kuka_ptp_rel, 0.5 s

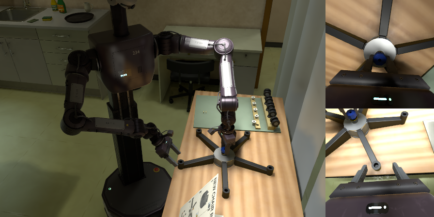R joints 62 26 -106 101 -19 -36 -96, 433 86 78, 40 50 -77, 78 -62 0, 75. L joints 92 48 -126 83 -55 4 -158, 501 332 78, 1 0 -100, -97 25 -1, 35. Torso joints 829. Base. Camera 1361 -419 1127, -74 35 -58, 45 89 -4

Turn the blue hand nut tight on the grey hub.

R: PTP_REL {A1 0.56, A2 1.15, A3 0.43, A4 2.05, A5 -1.04, A6 -0.66, A7 0.70}
L: PTP_REL {A1 -0.06, A2 -0.05, A3 0.09, A4 0.02, A5 -0.09, A6 -0.02, A7 0.26}
L: GRIP(24.9)
